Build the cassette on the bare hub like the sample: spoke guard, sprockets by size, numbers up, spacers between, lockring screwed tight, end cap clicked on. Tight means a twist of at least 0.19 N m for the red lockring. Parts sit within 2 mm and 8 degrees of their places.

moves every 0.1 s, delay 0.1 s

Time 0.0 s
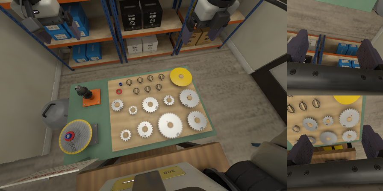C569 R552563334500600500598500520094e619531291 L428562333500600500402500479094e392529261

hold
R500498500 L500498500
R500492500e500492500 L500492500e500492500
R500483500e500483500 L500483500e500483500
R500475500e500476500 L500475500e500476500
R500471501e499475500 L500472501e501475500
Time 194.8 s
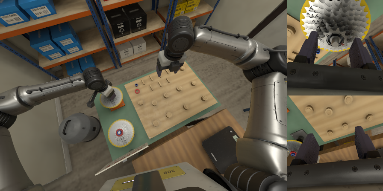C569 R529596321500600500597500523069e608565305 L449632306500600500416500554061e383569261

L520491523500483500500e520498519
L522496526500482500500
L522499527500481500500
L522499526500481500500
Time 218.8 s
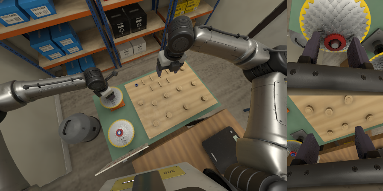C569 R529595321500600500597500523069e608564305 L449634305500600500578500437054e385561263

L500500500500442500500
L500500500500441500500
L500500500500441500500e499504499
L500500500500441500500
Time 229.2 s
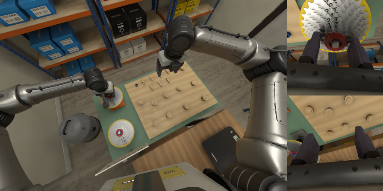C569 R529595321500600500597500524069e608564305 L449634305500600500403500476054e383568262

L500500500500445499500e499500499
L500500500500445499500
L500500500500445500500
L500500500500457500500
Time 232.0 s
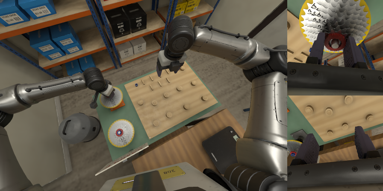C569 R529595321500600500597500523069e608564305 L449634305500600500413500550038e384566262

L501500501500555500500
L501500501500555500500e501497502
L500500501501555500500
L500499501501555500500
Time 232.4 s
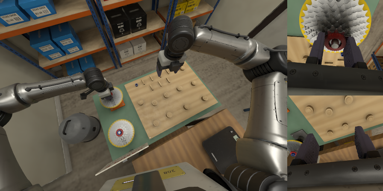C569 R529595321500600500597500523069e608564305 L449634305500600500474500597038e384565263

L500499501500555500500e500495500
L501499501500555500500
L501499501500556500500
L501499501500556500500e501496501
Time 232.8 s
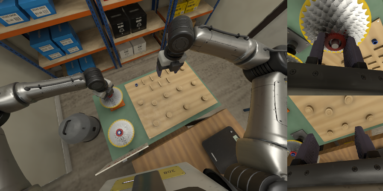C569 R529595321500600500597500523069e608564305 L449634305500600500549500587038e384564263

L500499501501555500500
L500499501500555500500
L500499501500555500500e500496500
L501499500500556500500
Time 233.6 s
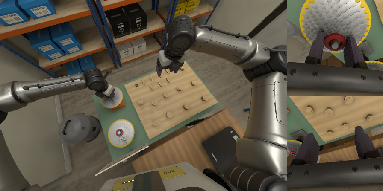C569 R529595321500600500597500523069e608564305 L449634305500600500590500457040e385562263

hold
hold
L500500500500517500500e500496500
L500500500500532500500
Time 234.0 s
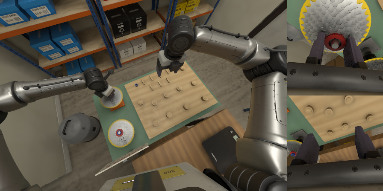C569 R529595321500600500597500523069e608564305 L449634305500600500587500450038e384562263

L500500500500526500500
L500500500500512500500
hold
hold
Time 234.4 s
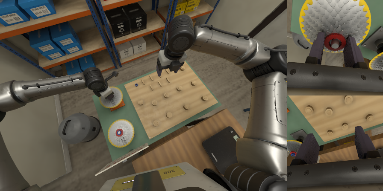C569 R529595321500600500597500523069e608564305 L449634305500600500568500427039e385561263

hold
hold
hold
L501501500
hold
hold
L501501500500501500513
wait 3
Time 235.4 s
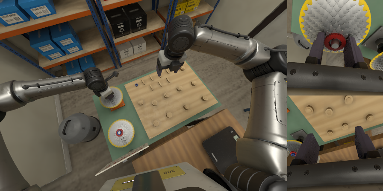C569 R529595321500600500597500523069e608564305 L450634305500600500567500426044e385561263

L500500501500500500500
L499500501
hold
hold
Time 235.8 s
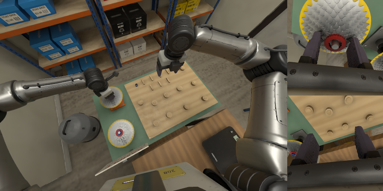C569 R529595321500600500597500523069e608564305 L449634306500600500567500426052e385561263

hold
L500500499
L500501498500496500500
L500501499500477500500
L500500500500460500500e500501500
L500500500500467500500
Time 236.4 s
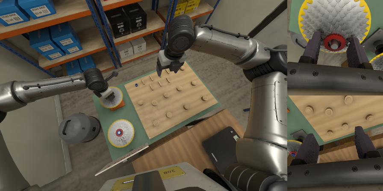C569 R529595321500600500597500523069e608564305 L449634305500600500576500435052e385562263

hold
hold
L500500500500500500468
hold
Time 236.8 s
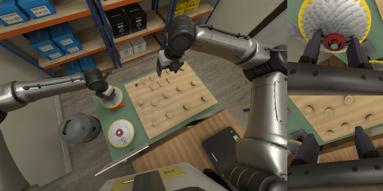C569 R529595321500600500597500523069e608564305 L449634305500600500591500459052e385562263

hold
hold
hold
hold
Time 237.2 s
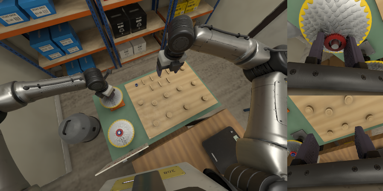C569 R529595321500600500597500523069e608564305 L449634305500600500591500459039e385562263

L501500500500501500500
L501500500500505500500
L501500500500509500500
L501500500500508500500
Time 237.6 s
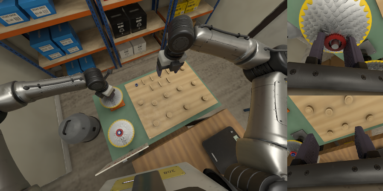C569 R529595321500600500597500523069e608564305 L449634305500600500590500456039e385562263

hold
hold
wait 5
L500500499500503499500
L500500499500506499500
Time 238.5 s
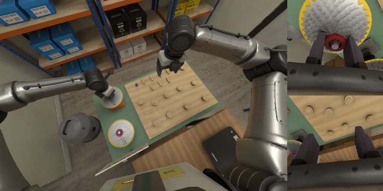C569 R529595321500600500597500523069e608564305 L449634305500600500588501452039e385562263

hold
L501500500
hold
hold
L501500500500503500500
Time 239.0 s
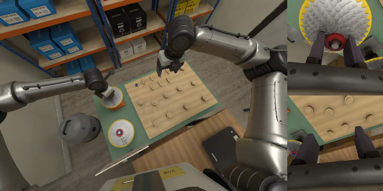C569 R529595321500600500597500523069e608564305 L449634305500600500585500447038e384562263

L501500500500506500500
hold
hold
hold
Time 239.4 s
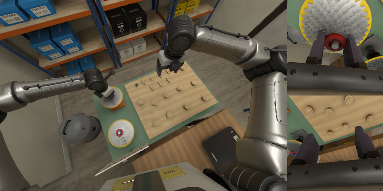C569 R529595321500600500597500523069e608564305 L449634305500600500582500443038e384562263

L501500500500501500514
hold
hold
hold
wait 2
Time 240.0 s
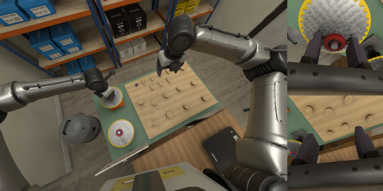C569 R529595321500600500597500523069e608564305 L450634305500600500582500443052e384562263

hold
hold
L500489500
L503480502500498500497
L512480512500492500500e510487509
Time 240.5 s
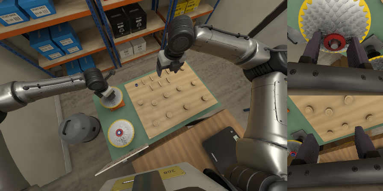C569 R529595321500600500597500523069e608564305 L450632305500600500582500443052e384560263

L523489521499486500500e522492520
L531495527499482500500e530498526
L532500528500481500495e533502526
L531506527501481500500
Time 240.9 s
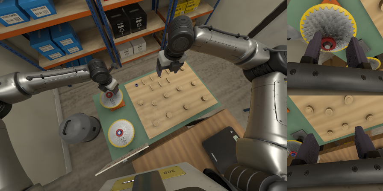C569 R529595321500600500597500523069e608564305 L457628312500600499590500457049e392559269

L530513527501481500500
L531522527500481500500
L531532527500482500500
L529540526500483500500
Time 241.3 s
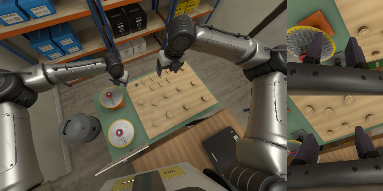C569 R529595321500600500597500523069e608564305 L470632324500600500599500483044e406562279

L527544524501483500500e541529516
L526545523501484500500e542529513
L524543521501485500500
L519536517501488500500
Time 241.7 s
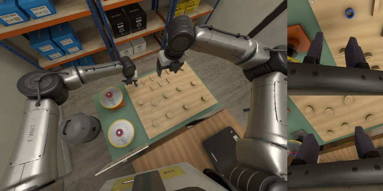C569 R529595321500600500597500523069e608564305 L481649334500600499600500507044e422574286

L514526512501492500500
L507514507501496500500
L502505503
hold
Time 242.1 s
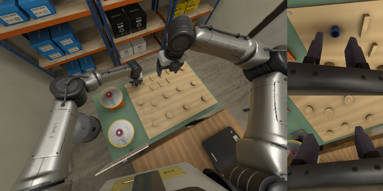C569 R529595321500600500597500523069e608564305 L488661340500600500598500520044e433583287

L499500500500500500500
L500501500
L499508500
L499515500
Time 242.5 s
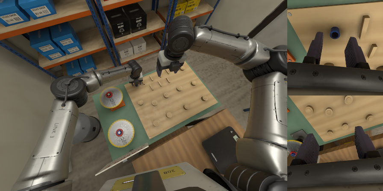C569 R529595321500600500597500524069e608564305 L487661340500600500598500521044e433583287

L499519500
L500517500
L500510500
hold
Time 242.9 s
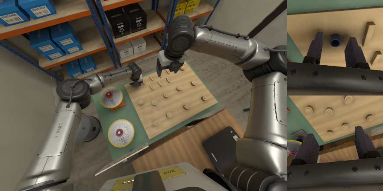C569 R529595321500600500597500523069e608564305 L487667340500600500598500520044e435588287

hold
L500500501500500500468
hold
L500500500
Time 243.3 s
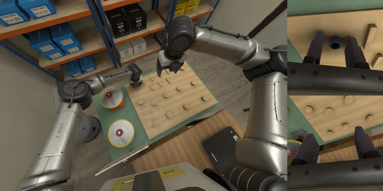C569 R529595321500600500597500523069e608564305 L487668340500600500598500520044e435588287

hold
hold
hold
hold
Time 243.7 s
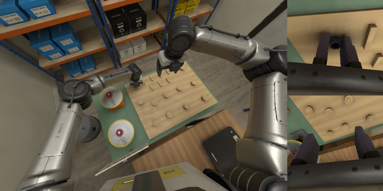C569 R529595321500600500597500523069e608564305 L487668340500600500598500520021e435588287

hold
L500499500
L500492500
L500485500500500500490
L500481501e496485503
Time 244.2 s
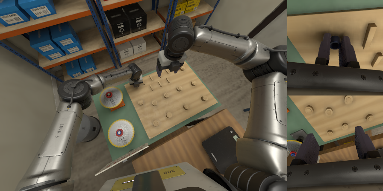C569 R529595321500600500597500523069e608564305 L487667340500600500598500520020e435588287

L500482500
L500488500
hold
L500500500
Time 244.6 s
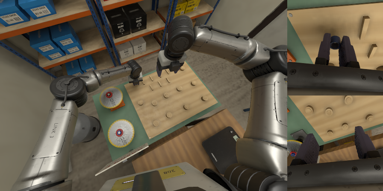C569 R529595321500600500597500523069e608564305 L487660340500600500598500520020e433583287

hold
hold
hold
L496491496
L491481491
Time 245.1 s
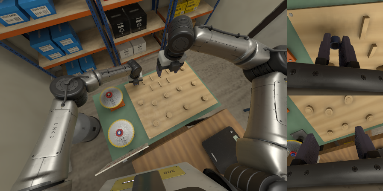C569 R529595321500600500597500523069e608564305 L487660340500600500598500520020e433583287

L483468486
L478460481
L476454479e462464491
L475453478
